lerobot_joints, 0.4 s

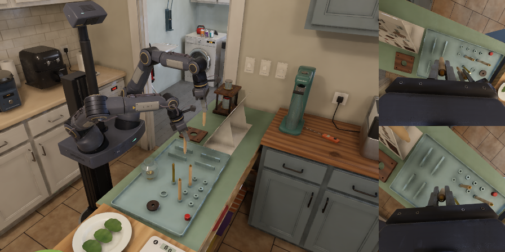R joints 2 50 49 79 -55 63 11, 561 25 1097, 26 26 -93, 71 -71 0, 15. L joints -33 40 -30 54 -6 82 24, 600 141 1218, 20 5 -98, 26 -97 1, 15. Torso joints 587. Base. Camera 1095 -923 1817, -41 75 -51, 87 49 2
{"right_j1.pos": 2.1, "right_j2.pos": 50.1, "right_j3.pos": 49.3, "right_j4.pos": 79.4, "right_j5.pos": -55.3, "right_j6.pos": 63.0, "right_j7.pos": 10.6, "right_grip.pos": 13, "left_j1.pos": -32.8, "left_j2.pos": 40.2, "left_j3.pos": -29.5, "left_j4.pos": 53.7, "left_j5.pos": -5.8, "left_j6.pos": 81.9, "left_j7.pos": 24.1, "left_grip.pos": 13, "t1.pos": 587.0, "forward.pos": 0.0, "left.pos": 0.0, "turn_left.pos": 0.0}

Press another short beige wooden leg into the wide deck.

{"right_j1.pos": 2.0, "right_j2.pos": 50.2, "right_j3.pos": 49.3, "right_j4.pos": 79.3, "right_j5.pos": -55.3, "right_j6.pos": 63.0, "right_j7.pos": 10.6, "right_grip.pos": 0, "left_j1.pos": -32.7, "left_j2.pos": 40.2, "left_j3.pos": -29.5, "left_j4.pos": 53.7, "left_j5.pos": -5.8, "left_j6.pos": 81.9, "left_j7.pos": 24.0, "left_grip.pos": 0, "t1.pos": 587.0, "forward.pos": -0.1, "left.pos": 25.9, "turn_left.pos": 0.0}
